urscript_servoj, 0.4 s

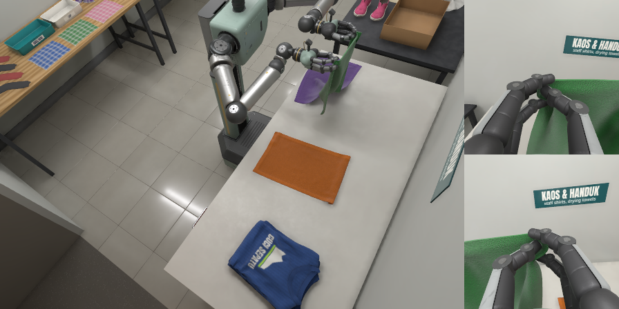R joints 70 49 -66 135 22 -82 143, 621 -153 1337, 100 0 4, 0 -100 -1, 2, tips 0 -9 142, 23 -11 141, 0 11 149, -23 -7 141. L joints 83 37 -76 129 2 -91 168, 622 63 1328, 100 -2 3, -2 -100 0, 0, tips 0 7 143, 23 11 141, 0 -11 148, -23 7 141. Torso joints 764. Base. Camera 900 -1154 2266, -38 38 -84, 83 53 -14
servoj([1.2301, 0.8527, -1.1449, 2.3551, 0.3811, -1.4318, 2.4995]) # right
rq_move(252) # right
set_thumb([0.000, -0.009, 0.142]) # right
set_index([0.023, -0.011, 0.141]) # right
set_middle([0.000, 0.011, 0.149]) # right
set_ring([-0.023, -0.007, 0.141]) # right
servoj([1.4565, 0.6431, -1.3338, 2.2551, 0.0280, -1.5824, 2.9293]) # left
rq_move(254) # left
set_thumb([0.000, 0.007, 0.143]) # left
set_index([0.023, 0.011, 0.141]) # left
set_middle([0.000, -0.011, 0.148]) # left
set_ring([-0.023, 0.007, 0.141]) # left
set_torso([0.764])
set_base([0.000, 0.000, 0.0000])

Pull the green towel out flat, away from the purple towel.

servoj([1.2312, 0.8544, -1.1421, 2.3505, 0.3821, -1.4325, 2.4992]) # right
rq_move(255) # right
set_thumb([0.000, 0.008, 0.133]) # right
set_index([0.023, -0.012, 0.140]) # right
set_middle([0.000, -0.008, 0.140]) # right
set_ring([-0.023, -0.009, 0.140]) # right
servoj([1.4579, 0.6442, -1.3328, 2.2542, 0.0275, -1.5865, 2.9284]) # left
rq_move(255) # left
set_thumb([0.000, -0.011, 0.133]) # left
set_middle([0.000, 0.007, 0.140]) # left
set_base([0.000, 0.000, 0.0001])
